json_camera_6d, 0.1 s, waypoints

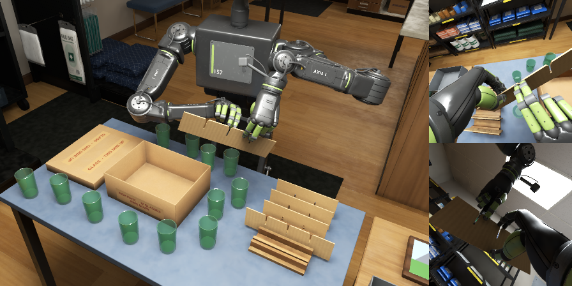R 41 -34 1145, -17 72 -67, 29 -61 -74, 61, tips 15 8 125, 24 83 125, 6 86 125, -10 42 58, -22 41 53. L 99 -28 1116, -30 65 69, 13 -69 71, 0, tips 15 -39 124, 24 -52 126, 6 -53 124, -10 -40 59, -21 -40 53. Base. Camera 981, 3 -80 -60
{"right": {"position": [0.041, -0.034, 1.145], "rotation": [0.941, 0.322, 0.104, 0.290, -0.611, -0.737], "gripper": 0.061, "thumb": [0.015, 0.008, 0.125], "index": [0.024, 0.083, 0.125], "middle": [0.006, 0.086, 0.125], "ring": [-0.010, 0.042, 0.058], "little": [-0.022, 0.041, 0.053]}, "left": {"position": [0.099, -0.028, 1.116], "rotation": [-0.944, -0.305, -0.128, 0.128, -0.694, 0.709], "gripper": 0.000, "thumb": [0.015, -0.039, 0.124], "index": [0.024, -0.052, 0.126], "middle": [0.006, -0.053, 0.124], "ring": [-0.010, -0.040, 0.059], "little": [-0.021, -0.040, 0.053]}, "base": [0.000, 0.000, 0.000]}

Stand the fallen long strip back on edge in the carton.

{"right": {"position": [0.041, -0.034, 1.145], "rotation": [0.938, 0.325, 0.119, 0.303, -0.606, -0.735], "gripper": 0.092, "thumb": [0.015, -0.006, 0.124], "index": [0.024, 0.100, 0.125], "middle": [0.006, 0.100, 0.125], "ring": [-0.010, 0.039, 0.064], "little": [-0.021, 0.039, 0.059]}, "left": {"position": [0.099, -0.028, 1.116], "rotation": [-0.944, -0.305, -0.127, 0.128, -0.694, 0.709], "gripper": 0.001, "thumb": [0.017, -0.050, 0.120], "index": [0.022, -0.046, 0.122], "middle": [0.005, -0.049, 0.122], "ring": [-0.010, -0.040, 0.058], "little": [-0.021, -0.041, 0.051]}, "base": [-0.001, 0.000, 0.000]}
